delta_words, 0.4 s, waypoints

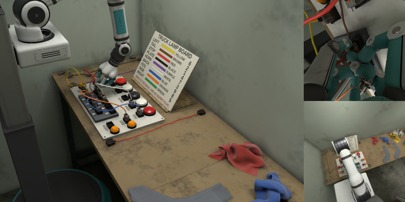R -276 830 1435, -54 83 -15, 53 20 -82, 15, tips 0 -21 151, 25 -10 108, -4 -6 133, -9 16 143, 20 6 93. Base. Camera 894, 0 54 84, 100 -1 0

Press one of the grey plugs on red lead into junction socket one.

R left 2 up 4 near 1 tipaway 1 cw 1 close 15t500522489m500501501r507481490l499500501 B500500500
